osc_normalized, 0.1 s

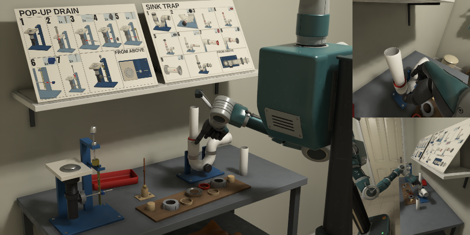R 593 -155 167, 54 20 -81, 34 -94 -1, 35, tips 15 13 125, 15 82 126, 6 44 74, -10 41 66, -21 39 59. Base. Camera -657 998 757, 74 -61 -29, -64 -77 0

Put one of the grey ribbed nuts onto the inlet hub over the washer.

[-0.041, -0.012, -0.031, -0.002, 0.004, 0.179, 0.06, 0.000, 0.000, 0.000, 0.000, 0.000, 0.000, 0.000, 0.000, 0.000, 0.000, 0.000, 0.000, 0.000, 0.000, 0.000, 0.000, 0.000, 0.000]
